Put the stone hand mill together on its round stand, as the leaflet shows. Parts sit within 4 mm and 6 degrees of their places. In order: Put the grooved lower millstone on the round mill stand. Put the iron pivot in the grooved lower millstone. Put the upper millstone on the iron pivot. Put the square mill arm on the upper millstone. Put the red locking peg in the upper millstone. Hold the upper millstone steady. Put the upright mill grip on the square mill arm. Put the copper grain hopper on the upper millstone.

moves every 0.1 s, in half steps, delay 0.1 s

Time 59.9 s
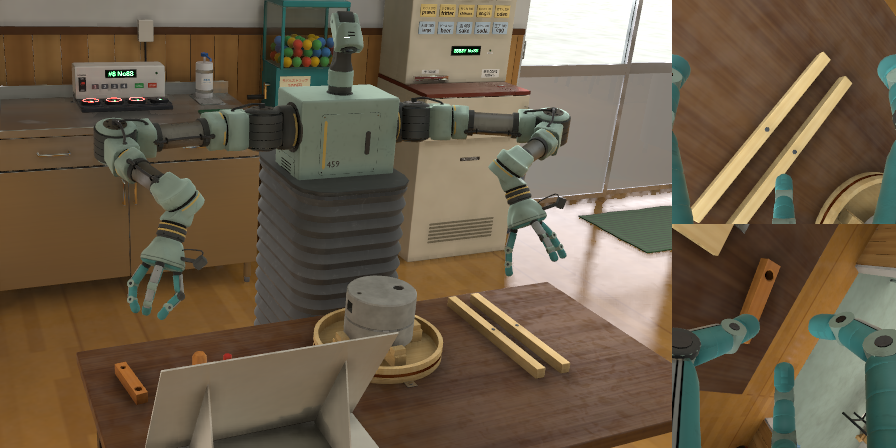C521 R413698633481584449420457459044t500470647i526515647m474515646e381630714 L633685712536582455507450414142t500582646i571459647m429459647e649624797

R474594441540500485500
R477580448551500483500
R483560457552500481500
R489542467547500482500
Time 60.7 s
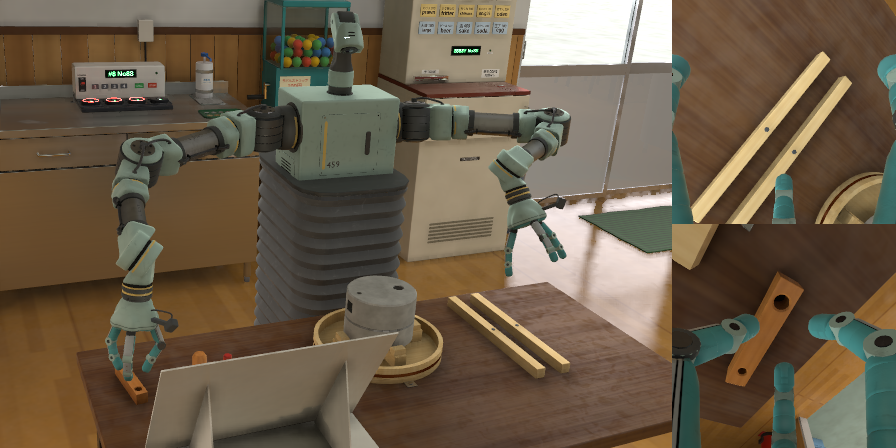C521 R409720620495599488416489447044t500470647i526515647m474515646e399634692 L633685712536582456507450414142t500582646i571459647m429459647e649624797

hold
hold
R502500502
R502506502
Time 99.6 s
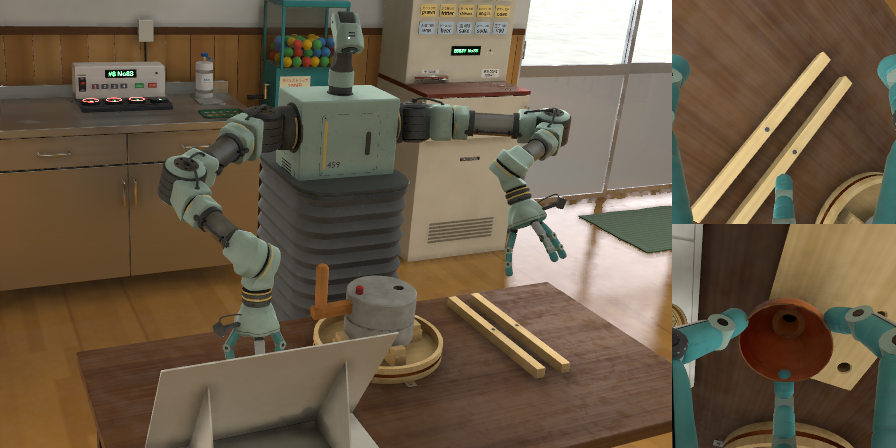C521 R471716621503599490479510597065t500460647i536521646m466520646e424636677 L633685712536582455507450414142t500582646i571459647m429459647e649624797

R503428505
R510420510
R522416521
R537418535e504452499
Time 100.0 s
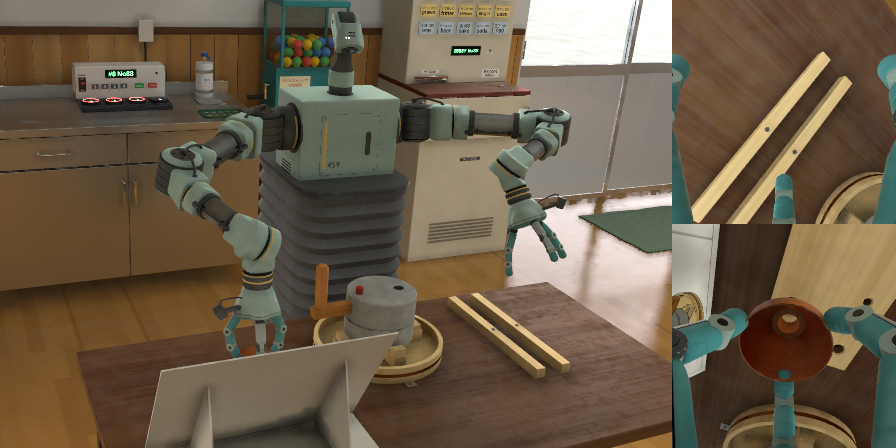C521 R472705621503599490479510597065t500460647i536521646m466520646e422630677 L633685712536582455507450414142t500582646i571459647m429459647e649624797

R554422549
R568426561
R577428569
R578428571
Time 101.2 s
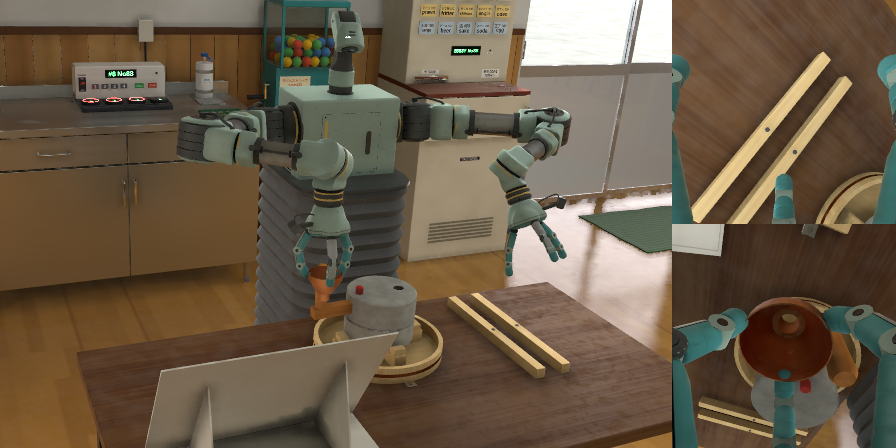C521 R507672652503599490479510597065t500460647i537521646m466520646e438611673 L633685712536582455507450414142t500582646i571459647m429459647e649623797

R590482582
R592490584
R592496584
R594498585
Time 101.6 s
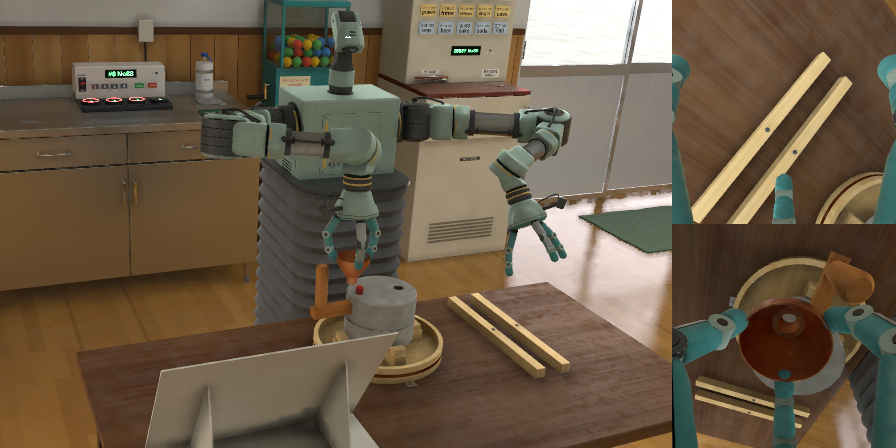C521 R520669663503599490479510597065t500460647i537521646m466520646e448609672 L633685712536582455507450414142t500582646i571459647m429459647e649623797

R590506582
R587518579
R578532571
R566544562502500500500
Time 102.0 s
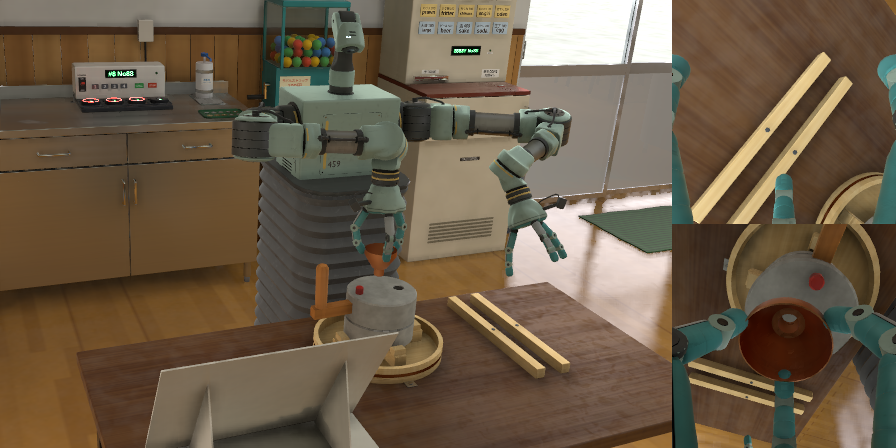C521 R537671678503599490479510597065t500460647i537521646m466520646e468610671 L633686712536582455507450414142t500582646i571459647m429459647e649623797

R551544548i488491497m509493498
R533538534
R520524521
hold
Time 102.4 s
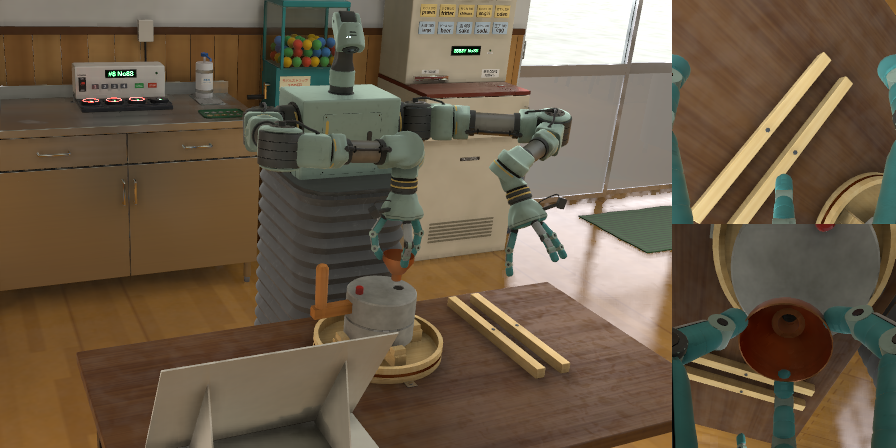C521 R546678686502600491479509597065t500460647i537521646m466520646e477615672 L633686712536582455507450414142t500582646i571459647m429459647e649623797

R501502504
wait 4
R496496501
hold
hold
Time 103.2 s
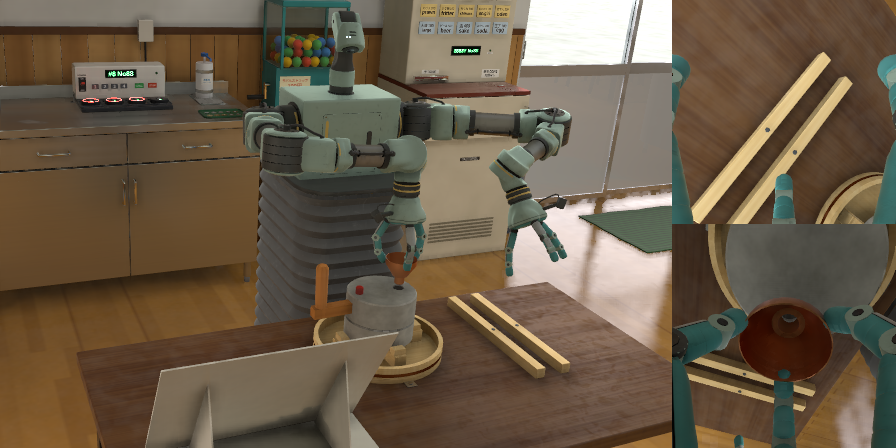C521 R546679687502600491479509597065t500460647i537521646m466520646e478616672 L633686712536582455507450414142t500582646i571459647m429459647e649623797

R496498499
hold
R496502499
R496506501498500500500
R496512501
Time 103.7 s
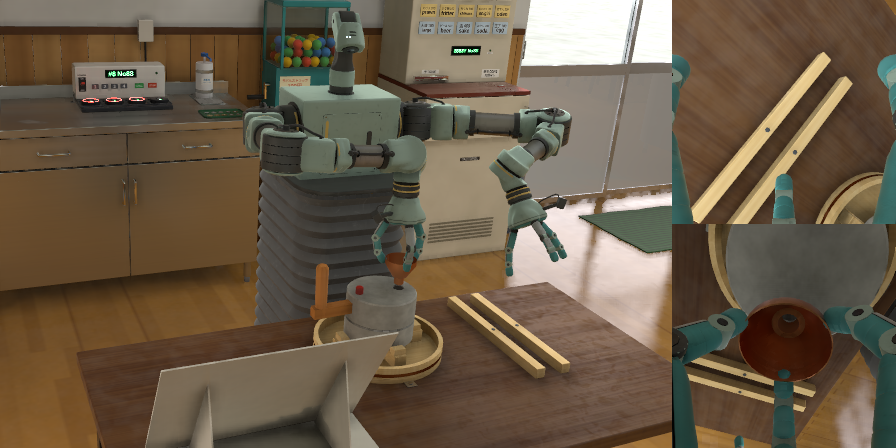C521 R546680686502600491479509597065t500460647i537521646m466520646e477616672 L633686712536582455507450414142t500582646i571459647m429459647e649623797

R496516501
R496520501
R498522502m508494498
R498522502
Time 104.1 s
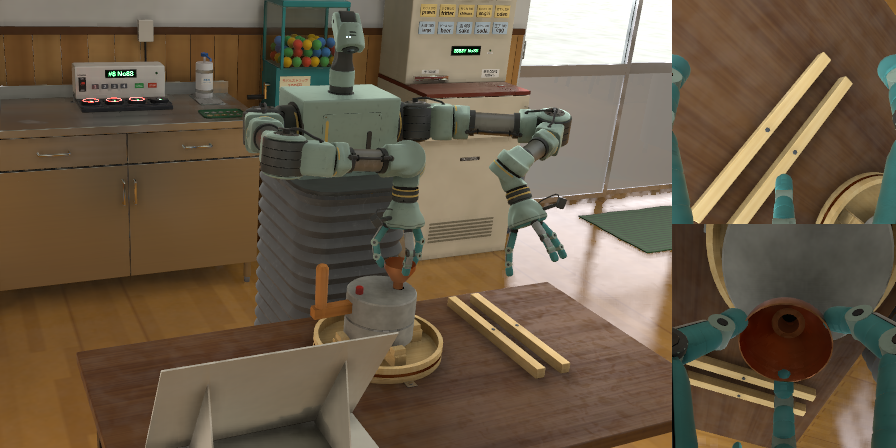C521 R546683686503600490479510597065t500460647i536521646m465519646e477618671 L633686712536582455507450414142t500582646i571459647m429459647e649623797

R498522502
R496516501
R496510501t500507499i491493498m506496499
Rt500502500i497498500m502499500
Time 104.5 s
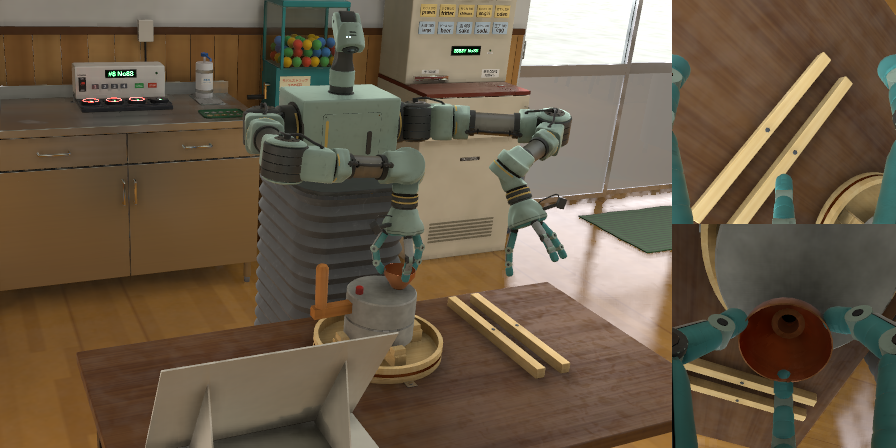C521 R546686686503600491479510597065t500460647i536521646m465519646e478620671 L633686712536582455507450414142t500582646i571459647m429459647e649623797

Rt500499500i501500500m499500500
Rt500498500i502501500m498501500
Rt500497500i503501500m497502500
Rt500496500i504502500m497502500
Rt500490500i508504500m492505500
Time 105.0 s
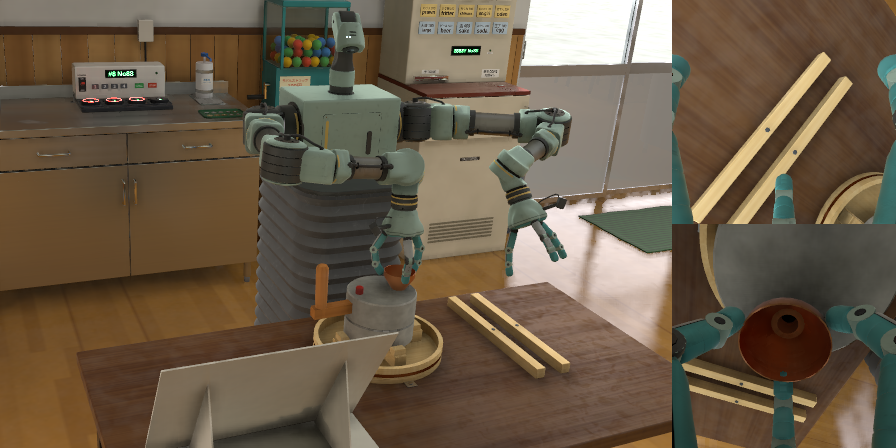C521 R546687686503600490479510597071t500457647i539522647m462521647e478620671 L633686712536582455507450414142t500582646i571459647m429459647e649623797

Ri506503500
hold
Ri501501500
Rm499501500
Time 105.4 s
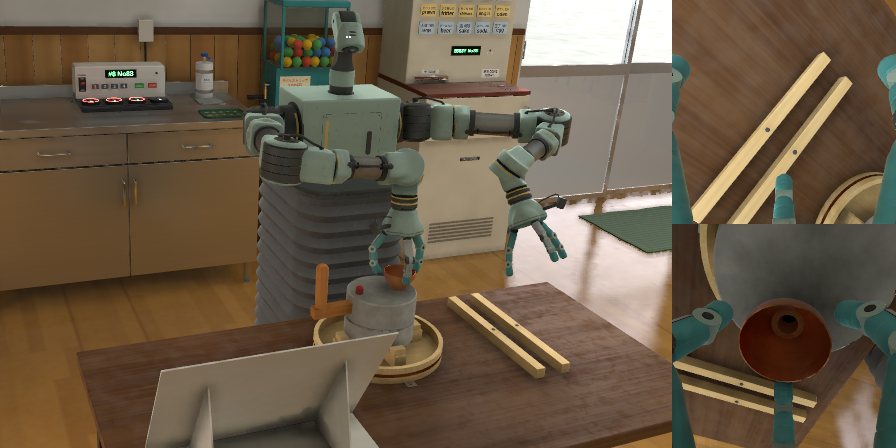C521 R546687686502600490479510597087t500448647i545526647m455525647e478620671 L633686712536582455507450414142t500582646i571459647m429459647e649623797

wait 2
R498490502
R496480501
R491462496498500498500
R480448489495500497500t500496500i504502500m496503500
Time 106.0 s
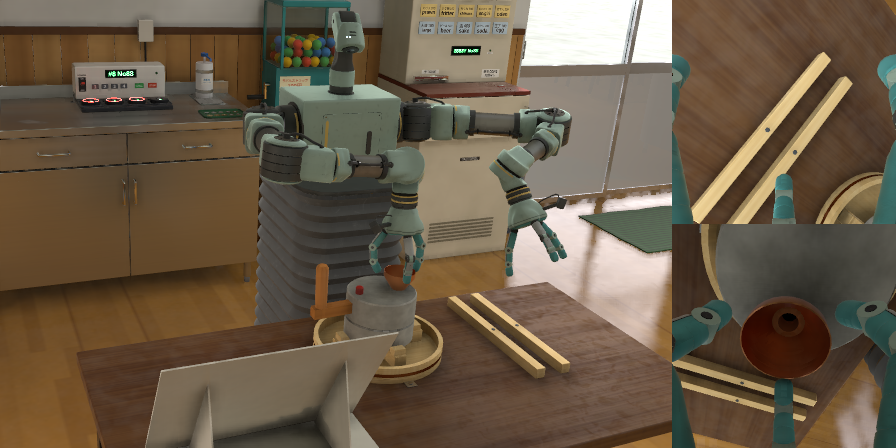C521 R546684686503599490479510597088t500448647i545526647m455526647e477619671 L633686712536582455507450414142t500582646i571459647m429459647e649623797

R461436475490498498500t500487500i511507500m489507500
R439430460484498496500t500480500i518510500m482510500
R414432444479498495500t500476500i522513500m478512500
R397440431473498494500m484509499
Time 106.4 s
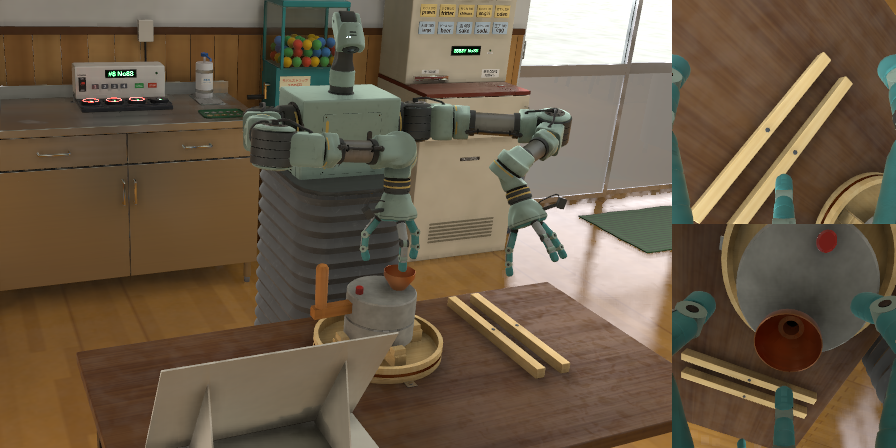C521 R538674680505598483478518596129t500427647i562536647m437536647e468611671 L633686712536582455507450414142t500582646i571459647m429459647e649623797

R386456423471498493500
R381470418470498495500t500497499
R379484417470498495500
R377496417470498495500
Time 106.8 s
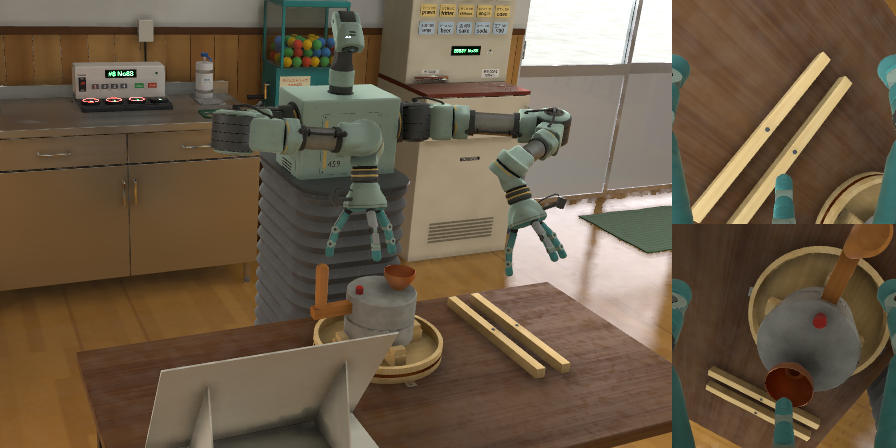C521 R520668666509594467478534591142t500418647i571541647m429541646e446607673 L633685712536582455507450414142t500582646i571459647m429459647e649623797

R377506417469498493500
R377516417471498493500
R386520423473498494500
R401522432475498494500e396536542
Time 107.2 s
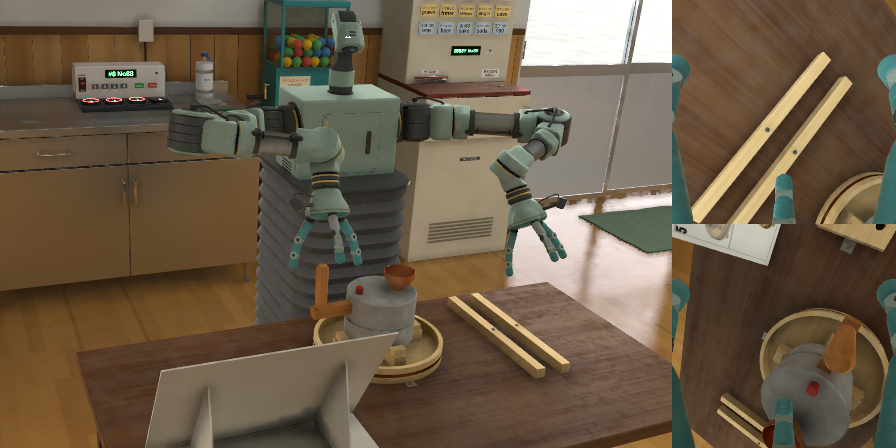C521 R501670652513587453478549584142t500418646i571541647m429541646e423611678 L633685712536582455507450414142t500582646i571459647m429459647e649624797

R425518450480500498500
R448512466486500499500
R473506484492500500500
R487502493
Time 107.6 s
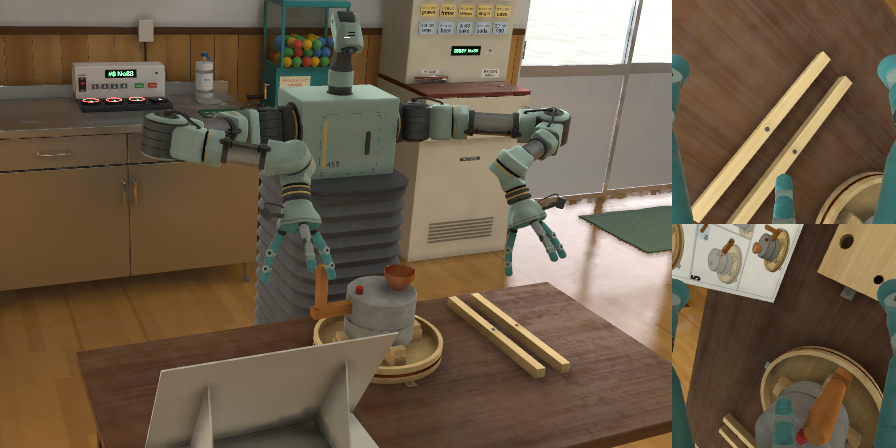C521 R491673645514582445479557579142t500418646i571541647m429541646e413615683 L633685712536582455507450414142t500582646i571459647m429459647e649624797

hold
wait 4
R502496502
hold
hold
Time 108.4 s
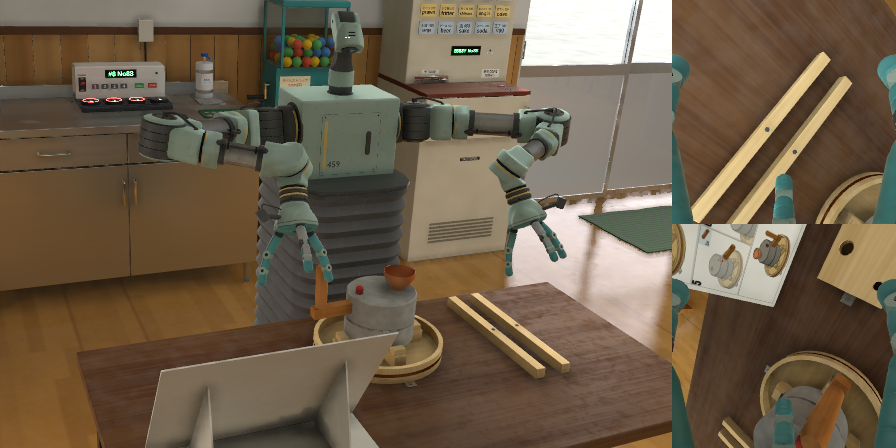C521 R490673644514582444479558579142t500418646i571541647m429541646e412615683 L633685712536582455507450414142t500582646i571459647m429459647e649624797

hold
R500498502
hold
hold
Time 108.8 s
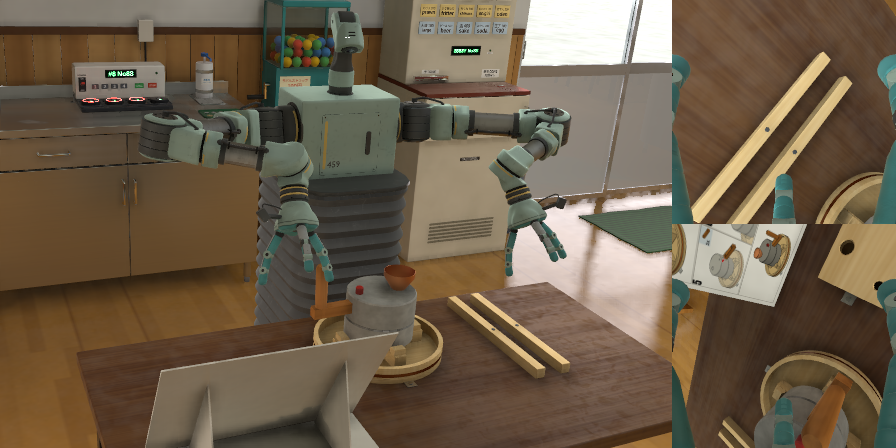C521 R491673644514582444479558579142t500418646i571541647m429541646e412615683 L633685712536582455507450414142t500582646i571459647m429459647e649624797

hold
hold
hold
hold
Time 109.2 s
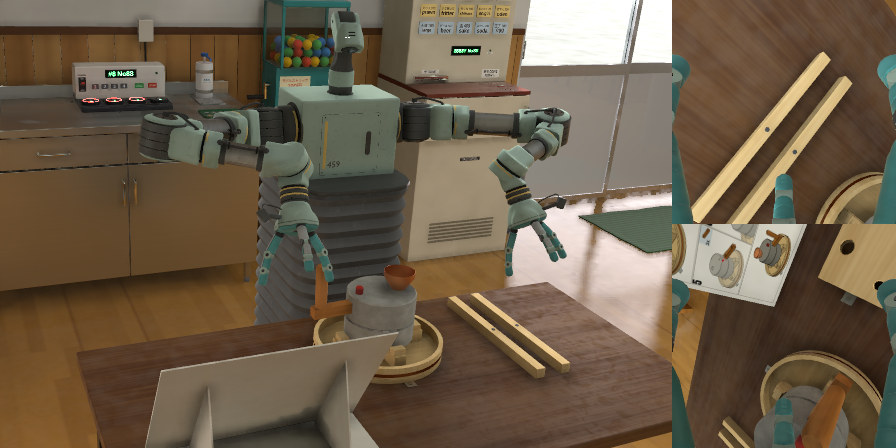C521 R491673644514582444479558579142t500418646i571541647m429541646e413615683 L633685712536582455507450414142t500582646i571459647m429459647e649624797

done
